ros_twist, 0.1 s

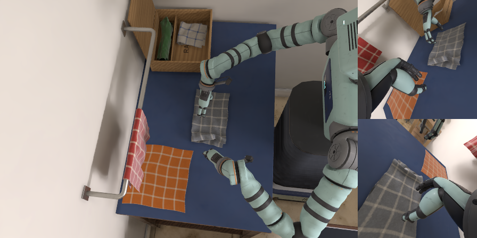R 525 -21 62, -5 -9 -99, 33 94 -10, 66, tips 13 0 104, 18 79 105, 4 79 105. L 474 223 118, 8 -7 -99, -80 60 -10, 20, tips 13 -23 104, 17 -55 105, 4 -56 105. Base. Camera 453 565 1364, 13 -37 -92, -99 -12 -9

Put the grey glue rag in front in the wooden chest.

right_twist: {linear: {x: -0.031, y: 0.041, z: -0.025}, angular: {x: 0.15, y: -0.08, z: 0.63}}
right_gripper: {position: 0.067}
right_thumb: {thumb_x: 0.000, thumb_y: 0.000, thumb_z: 0.000}
right_index: {index_x: 0.000, index_y: 0.000, index_z: 0.000}
right_middle: {middle_x: 0.000, middle_y: 0.000, middle_z: 0.000}
left_twist: {linear: {x: -0.011, y: 0.024, z: 0.013}, angular: {x: -0.09, y: -0.08, z: -0.15}}
left_gripper: {position: 0.020}
left_thumb: {thumb_x: 0.000, thumb_y: 0.000, thumb_z: 0.000}
left_index: {index_x: 0.000, index_y: 0.000, index_z: 0.000}
left_middle: {middle_x: 0.000, middle_y: 0.000, middle_z: 0.000}
cmd_vel: {linear: {x: 0.000, y: 0.000}, angular: {z: 0.00}}
